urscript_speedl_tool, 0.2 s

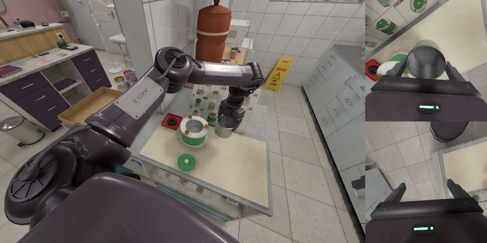R 515 357 61, 0 100 0, -83 0 55, 110. L 231 495 435, 0 100 0, 52 0 -85, 98. Base. Head 34 48. Camera 692, 0 74 67, 100 0 0

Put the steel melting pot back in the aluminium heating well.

speedl(in_tool([0.000, 0.000, 0.000, 0.00, 0.00, 0.00]), a=5) # right
rq_move(0) # right
speedl(in_tool([-0.009, -0.008, -0.134, 0.00, 0.00, -0.09]), a=5) # left
rq_move(44) # left
set_base([0.000, 0.000, 0.00])
set_head([0.00, 0.00])
